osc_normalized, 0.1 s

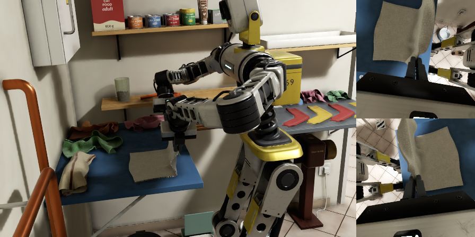R 319 -108 111, -2 54 -84, 100 5 1, 6. L 318 88 110, 0 -54 -84, -100 2 -1, 4. Base. Camera 452 1213 588, -12 -94 -31, -99 14 -5

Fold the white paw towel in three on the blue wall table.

[-0.030, -0.001, -0.028, 0.006, -0.004, 0.000, 0.87, -0.028, -0.001, -0.028, 0.000, 0.000, 0.000, 0.96, 0.000, 0.000, 0.000]
